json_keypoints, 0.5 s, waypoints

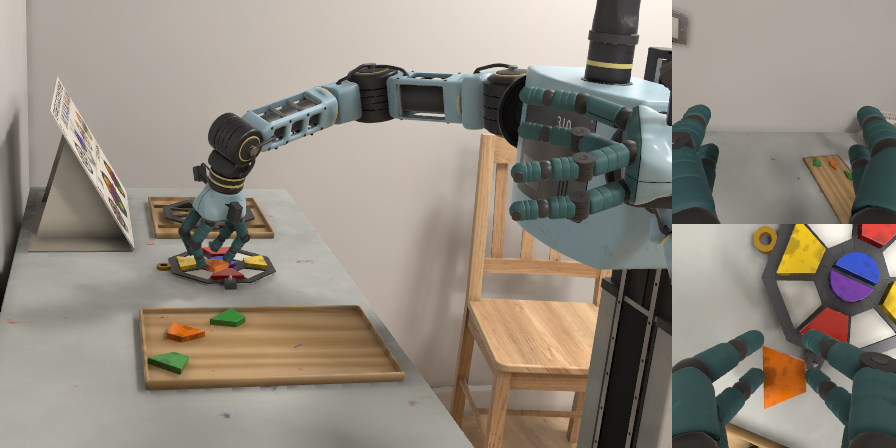R 532 -379 65, 12 -27 -96, -91 -41 0, 29, tips 19 -23 130, 19 22 130, -19 26 131, -19 -25 131. L 371 425 427, 89 -46 -7, -41 -85 34, 112, tips 19 66 131, 19 -66 131, -19 -66 131, -19 66 131. Base. Camera 749 1158 585, -26 -92 -28, -97 25 7
{"right": {"points": [517.8, -347.1, 179.3, 555.0, -369.1, 64.7, 510.0, -389.0, 64.5], "thumb": [18.5, -23.1, 130.1], "index": [18.6, 22.3, 130.0], "middle": [-18.6, 26.1, 130.7], "ring": [-18.6, -25.1, 131.0]}, "left": {"points": [264.5, 479.3, 435.3, 344.1, 368.8, 449.3, 397.8, 480.3, 404.3], "thumb": [18.6, 66.1, 131.0], "index": [18.6, -66.1, 131.0], "middle": [-18.6, -66.1, 131.0], "ring": [-18.6, 66.2, 131.0]}, "base": [0.0, 0.0, 0.000]}

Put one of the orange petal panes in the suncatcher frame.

{"right": {"points": [517.4, -422.2, 158.1, 564.3, -435.2, 45.7, 528.6, -469.7, 45.7], "thumb": [18.5, -23.9, 130.5], "index": [18.6, 22.4, 130.0], "middle": [-18.6, 21.5, 129.9], "ring": [-18.6, -20.5, 130.1]}, "left": {"points": [264.4, 478.8, 435.4, 344.0, 368.4, 449.4, 397.7, 479.9, 404.5]}, "base": [0.5, -0.6, -0.001]}
